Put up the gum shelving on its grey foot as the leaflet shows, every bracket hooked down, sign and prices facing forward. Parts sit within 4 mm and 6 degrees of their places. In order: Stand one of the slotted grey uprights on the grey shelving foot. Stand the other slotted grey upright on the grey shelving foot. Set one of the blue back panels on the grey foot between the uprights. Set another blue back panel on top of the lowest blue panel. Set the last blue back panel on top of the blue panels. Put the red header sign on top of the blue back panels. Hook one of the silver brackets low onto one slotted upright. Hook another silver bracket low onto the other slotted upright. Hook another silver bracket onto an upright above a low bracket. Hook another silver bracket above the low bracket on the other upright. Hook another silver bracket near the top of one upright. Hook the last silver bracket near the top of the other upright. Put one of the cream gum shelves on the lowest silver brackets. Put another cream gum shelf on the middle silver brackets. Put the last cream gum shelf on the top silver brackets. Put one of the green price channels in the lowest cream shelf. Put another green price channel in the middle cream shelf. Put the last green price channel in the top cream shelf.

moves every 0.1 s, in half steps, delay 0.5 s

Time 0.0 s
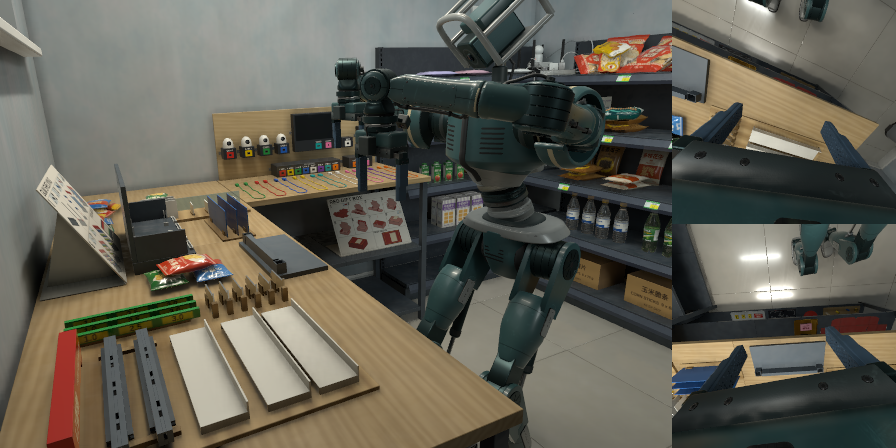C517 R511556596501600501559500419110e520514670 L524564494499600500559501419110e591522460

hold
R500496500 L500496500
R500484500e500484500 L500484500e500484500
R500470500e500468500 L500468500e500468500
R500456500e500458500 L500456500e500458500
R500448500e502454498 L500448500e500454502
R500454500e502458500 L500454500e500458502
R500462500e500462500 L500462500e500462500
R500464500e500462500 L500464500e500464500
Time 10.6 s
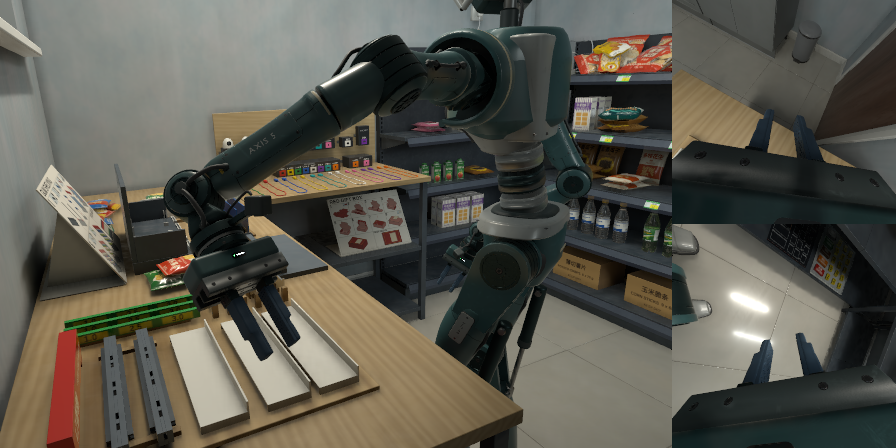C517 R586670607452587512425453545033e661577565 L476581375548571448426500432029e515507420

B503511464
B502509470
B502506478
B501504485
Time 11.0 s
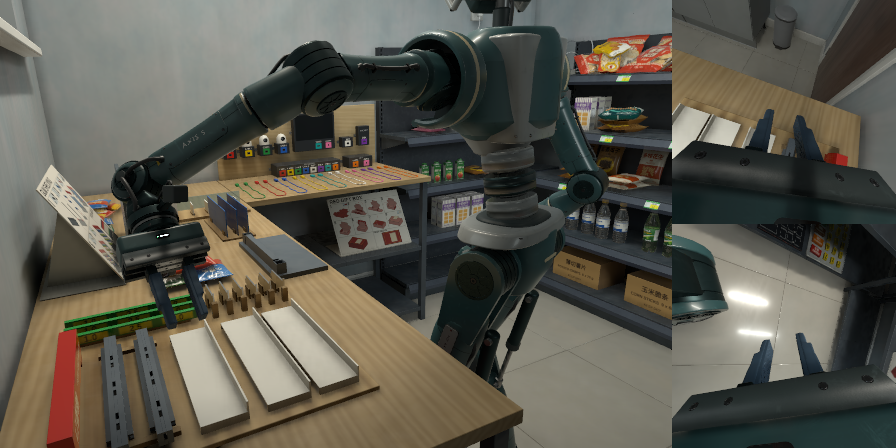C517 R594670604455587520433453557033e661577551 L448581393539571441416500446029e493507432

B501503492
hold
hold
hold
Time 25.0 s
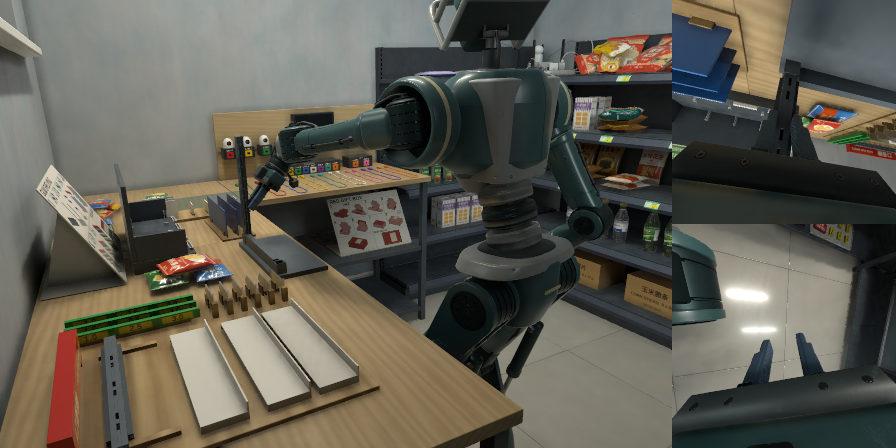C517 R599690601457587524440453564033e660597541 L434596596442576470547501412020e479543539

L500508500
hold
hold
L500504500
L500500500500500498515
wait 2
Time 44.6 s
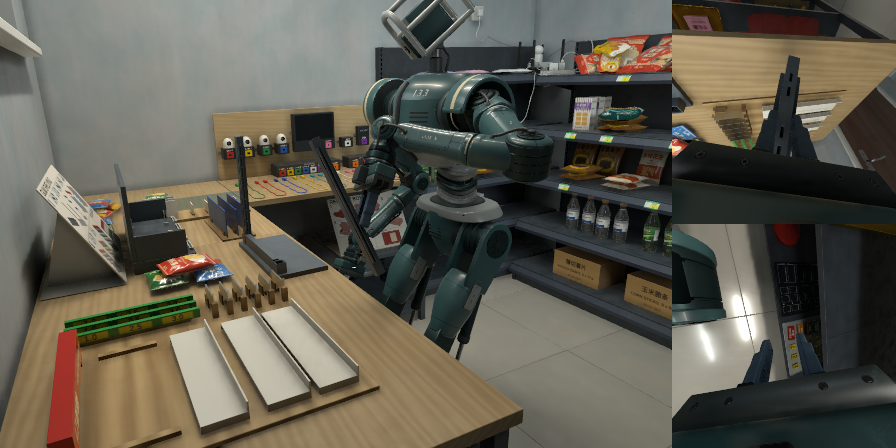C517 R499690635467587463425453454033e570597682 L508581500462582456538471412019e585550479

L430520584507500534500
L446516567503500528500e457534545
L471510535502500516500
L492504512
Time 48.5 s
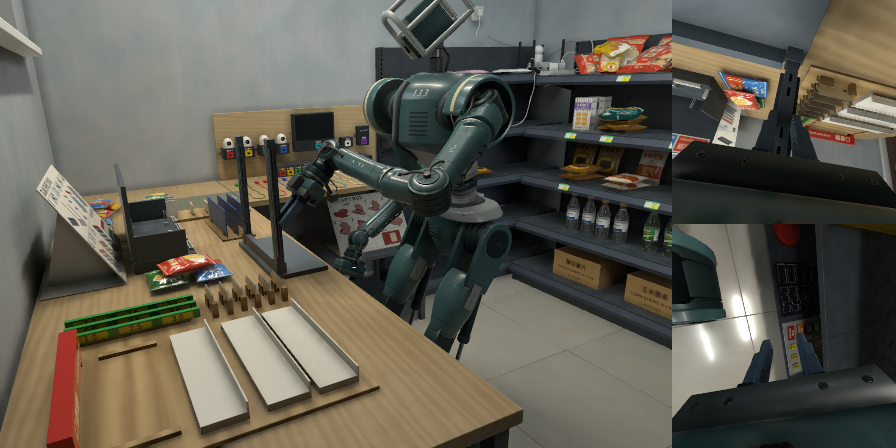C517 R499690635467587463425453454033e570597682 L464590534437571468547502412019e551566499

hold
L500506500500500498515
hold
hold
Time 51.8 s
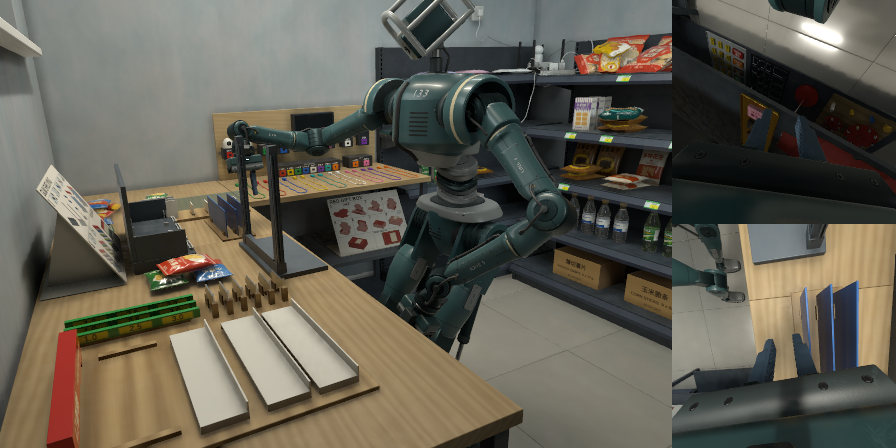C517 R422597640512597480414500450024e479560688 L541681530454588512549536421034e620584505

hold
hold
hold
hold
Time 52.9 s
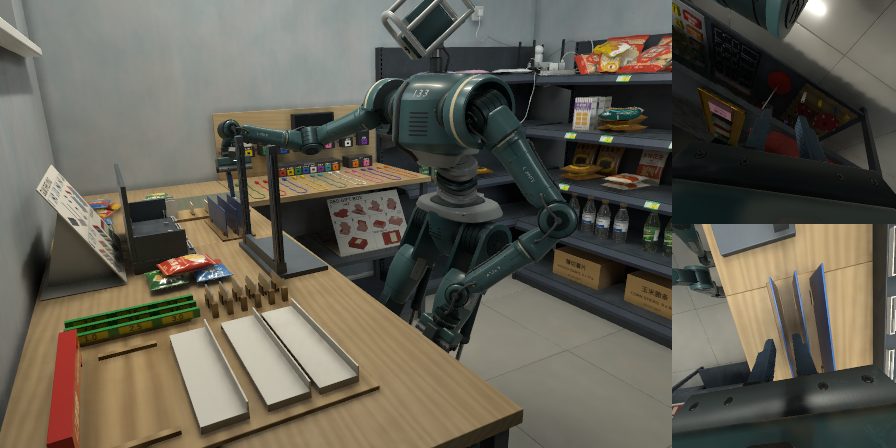C517 R417597640508598485411500455024e477558684 L551691528454588490562524426034e631591525

R500556502
R500548502
R500532502
hold
hold
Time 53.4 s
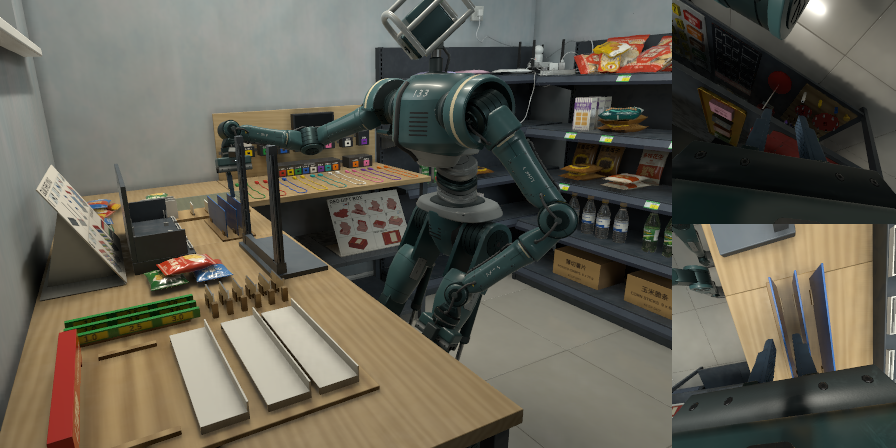C517 R417601640508598485411500455024e477560684 L551690528454588490562524426034e631591525

R500498500500500500475
hold
hold
hold
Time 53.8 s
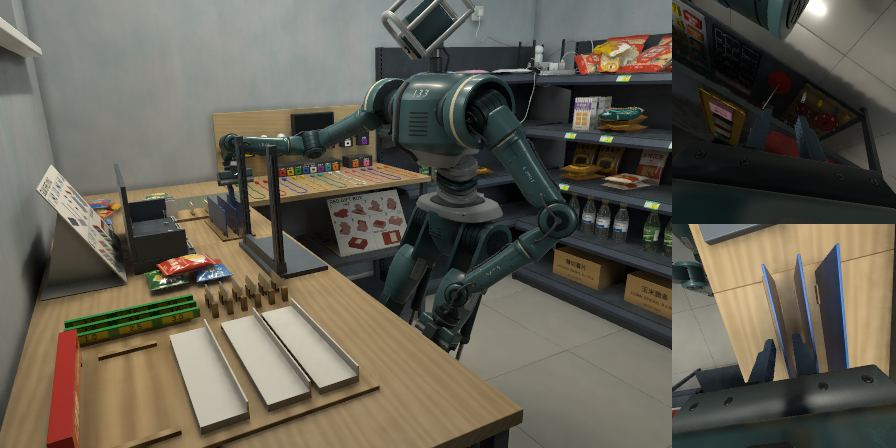C517 R417609640508598485411500455024e478562684 L551690528454588490562524426034e631591525

hold
hold
hold
hold
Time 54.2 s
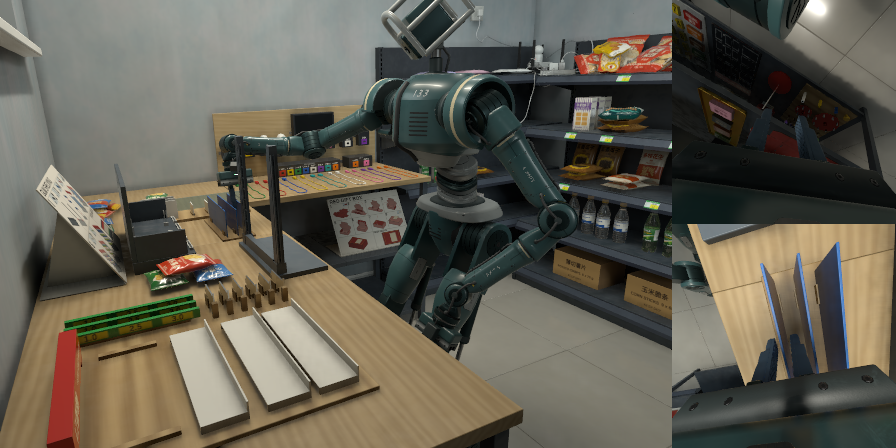C517 R417609640508598485411500455010e478562684 L551690528454588490562524426034e631591525

R500484500
R502464500
R500448500
R500442500
R500442500
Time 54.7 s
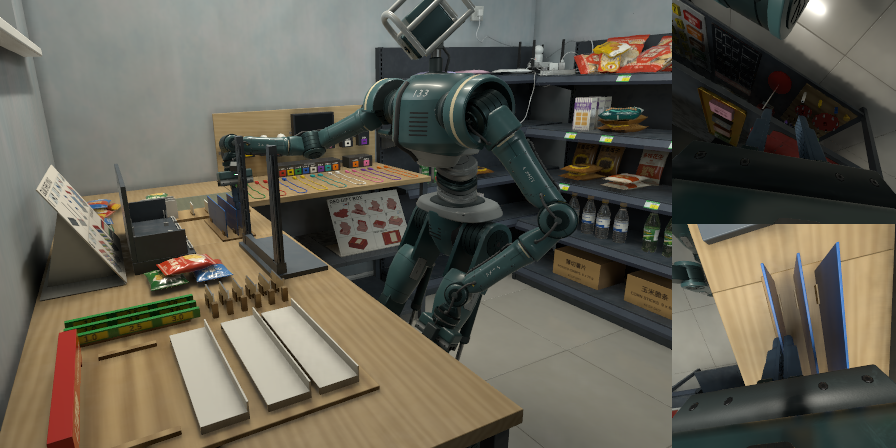C517 R417609640508598485411500455002e478562684 L551690528454588490562524426034e631591525

R500446500
R500466500
R500488500
hold
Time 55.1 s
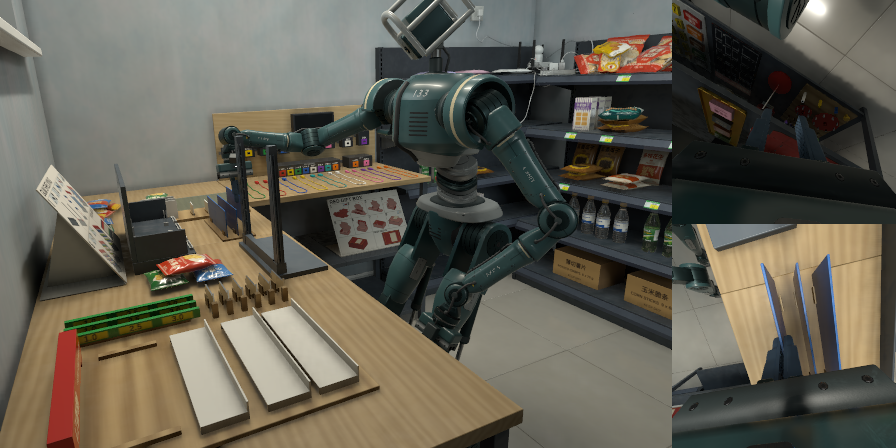C517 R417601641508598484411500455002e477560685 L551690528454588490562524426034e631591525

R500500500
hold
R500498500e500484510
Re498470518
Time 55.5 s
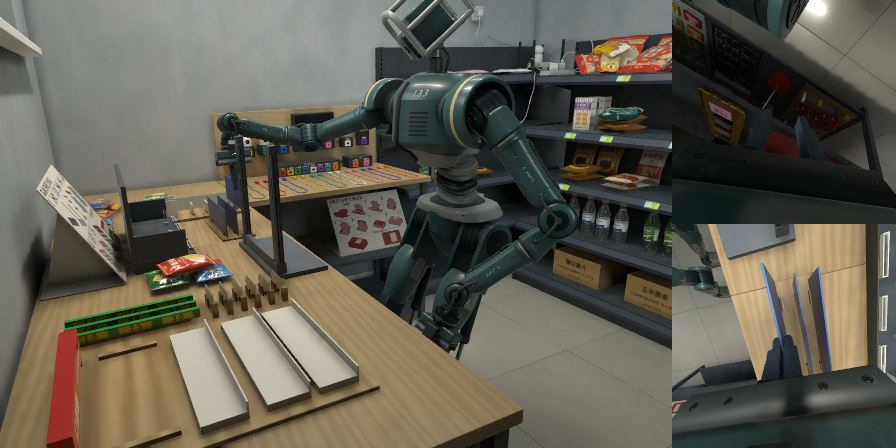C517 R417592641508598484411500455002e476556685 L551690528454588490562524426034e631591525

Re497466520
R500500500500500502500e496466518
Re496464516
R500498500e498464514
Re496464510
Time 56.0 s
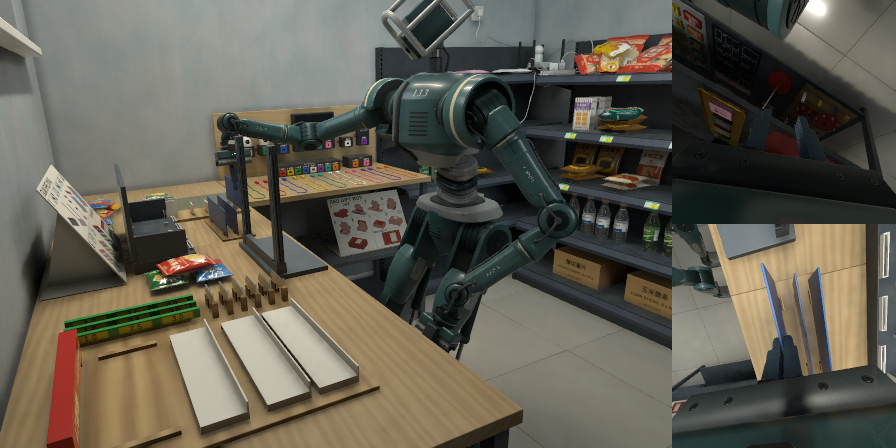C517 R417592640508598485411500455002e476555685 L551690528454588490562524426034e631591525

Re496464508
Re496466506
R498498500e498470504
Re498472502
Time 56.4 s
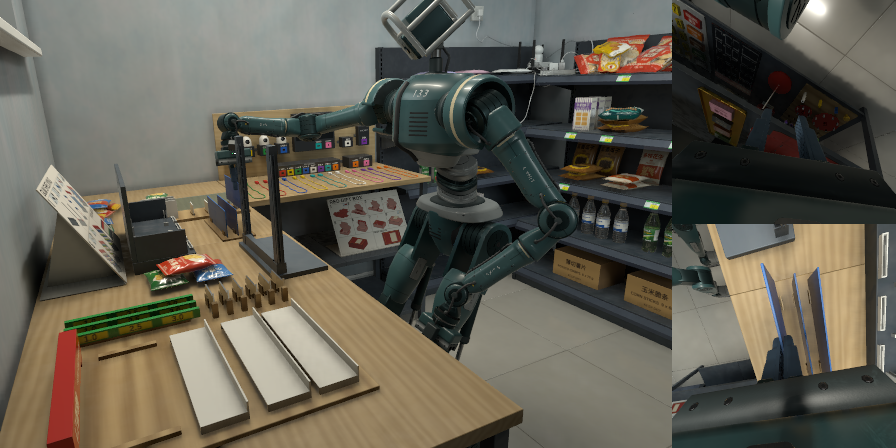C517 R417592640508599485411500455002e475547689 L551690528454588490562524426034e631591525

hold
hold
hold
R517476480498500494500
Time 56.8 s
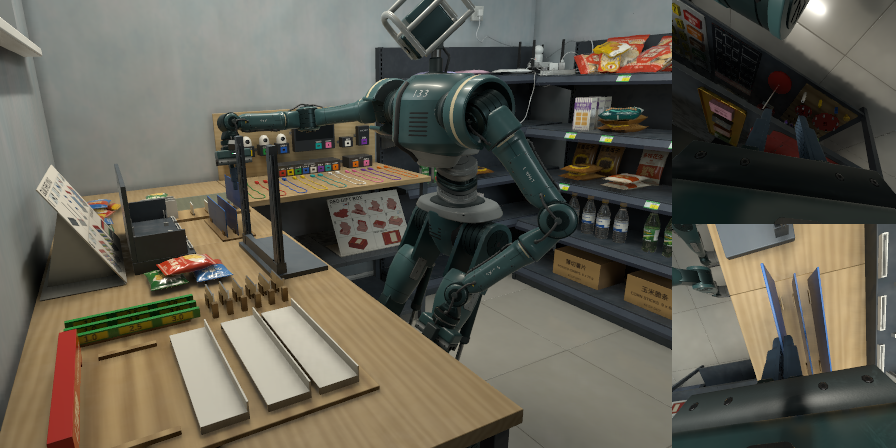C517 R417592640508598484411500455002e475540691 L551690528454588490562524426034e631591525

R535452459496498490500
R548432439494496488500
R554426429492496486500e489476480
R554422425492496486500e487474474
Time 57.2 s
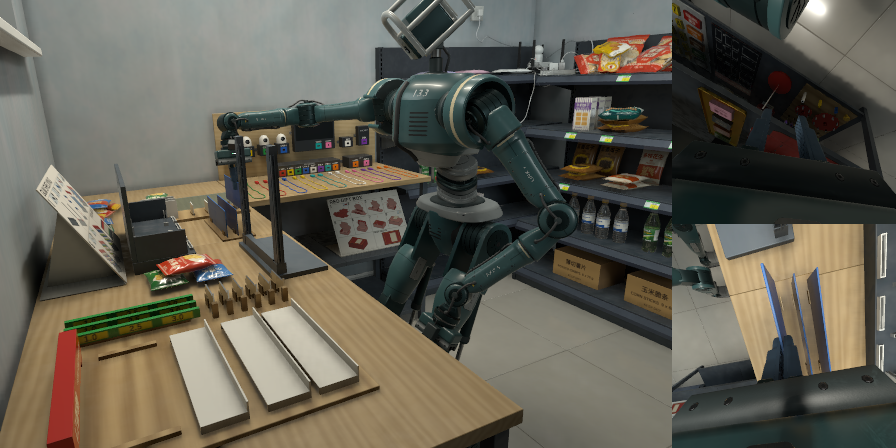C517 R417592640508598484411500455002e474536692 L551690528454588490562524426034e631591525

R552420425494496488500e483474468
R552420423496496488500e485476460
R550422423496496490500e483474454
R550424423498498492500e485470452
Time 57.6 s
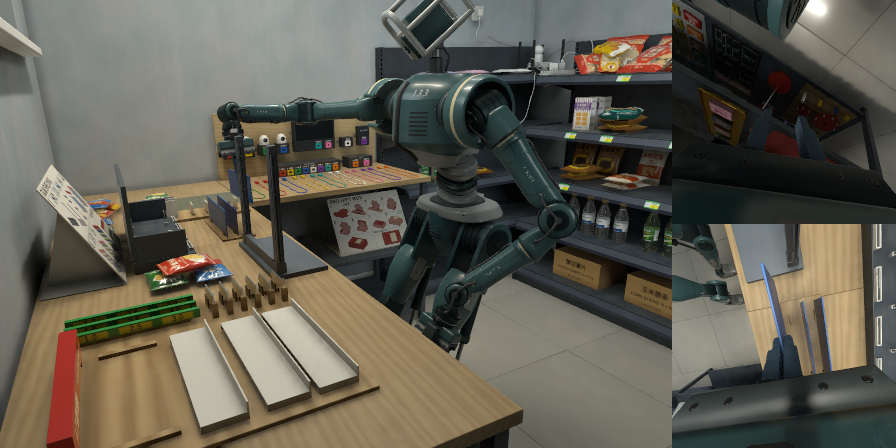C517 R426579629517597480412506453002e473533689 L551690528454588490562524426034e631591525

R548424423500502494500
R544426419502504496500
R540428417504504498500
R538430413504506500500 L500500500
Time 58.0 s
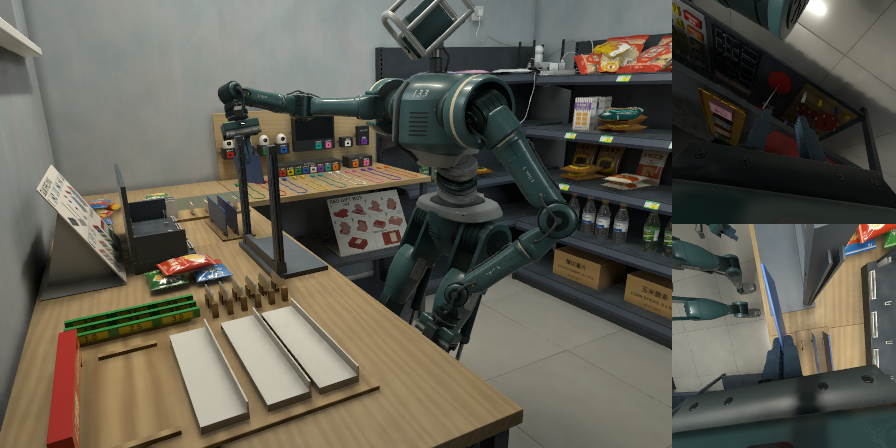C517 R437562612525594478414511450002e469527681 L551690528454588490562524426034e631591525

R536432413506508504500
R532434411508508508500e512440412
R527436409510506512500e525428407
R521440405510504518500e535432397
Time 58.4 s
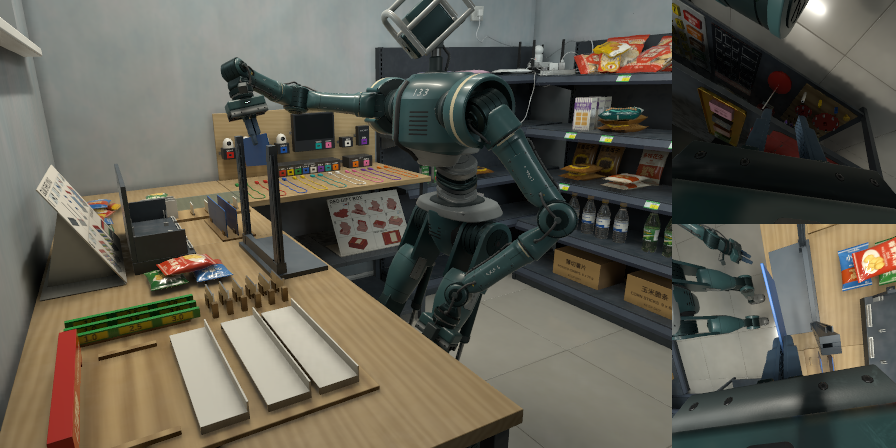C517 R446546595528594479413515452002e467519667 L551690528454588490562524426034e631591525

R515448404509500522500e545442389
R504464414505492522500
R496476430502488518500
R493490462500490512500
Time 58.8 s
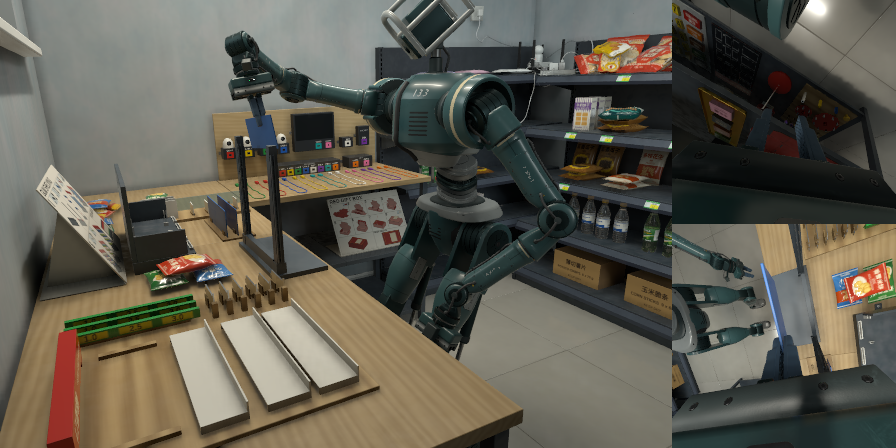C517 R453532576522596483410513458002e469507648 L551691529454588490562524426034e631591525

R496498488
hold
hold
R488508496502504500500
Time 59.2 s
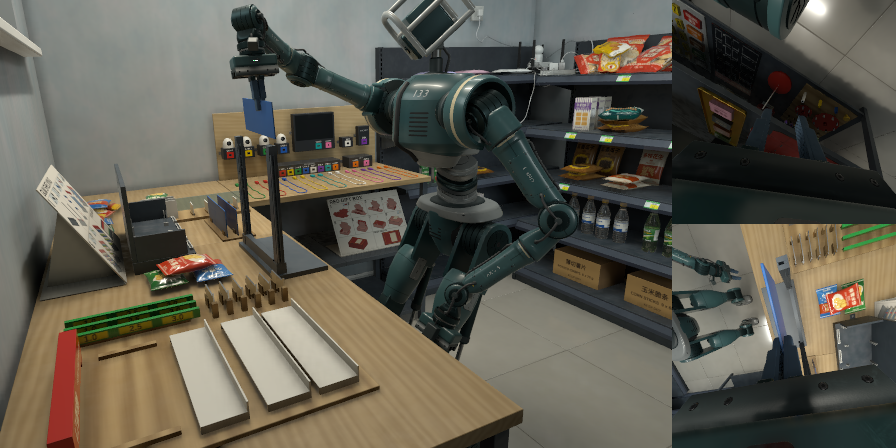C517 R454524557508599488411502454002e479498627 L551691528454588490562524426034e631591525

R480516493502506500500
R484522496
R494522498
R500516498
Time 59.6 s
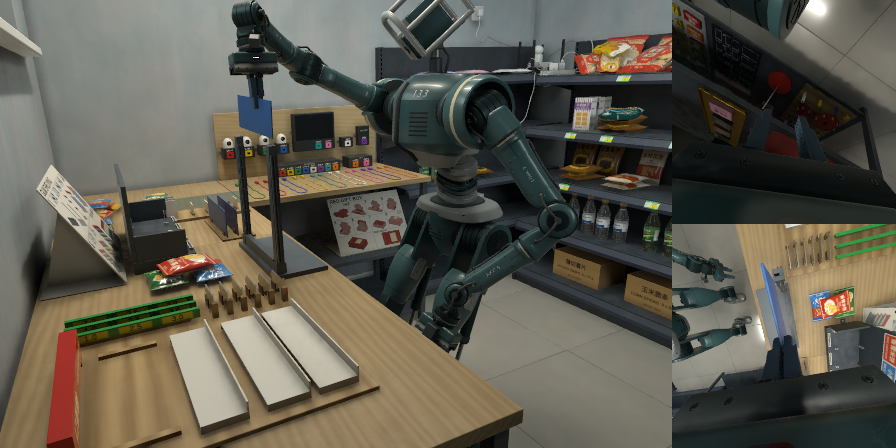C517 R454523556506599488412500453002e480497625 L551690529454588490562524426034e631591525

R504510494
R502508494
R502508496498500498500
R500508500496500498500
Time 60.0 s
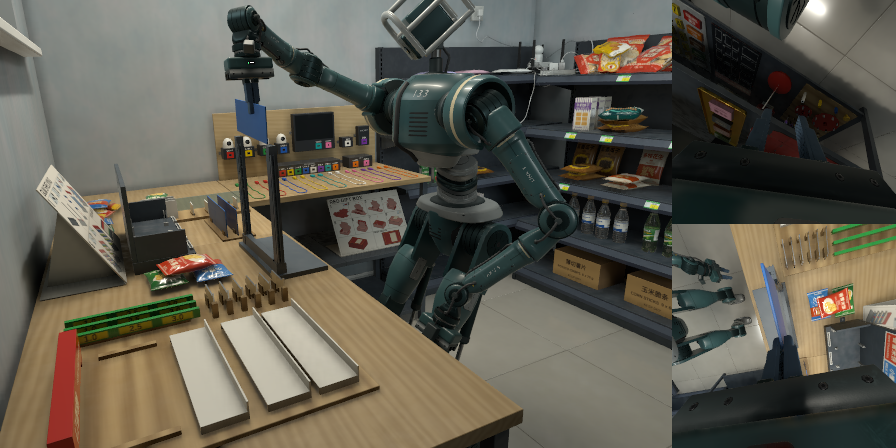C517 R451527555506599489411500455002e480499623 L551691528454588490562524426034e631591525

R500510504494500498500
R498512506496500498500
R496514506496500498500
R498518504
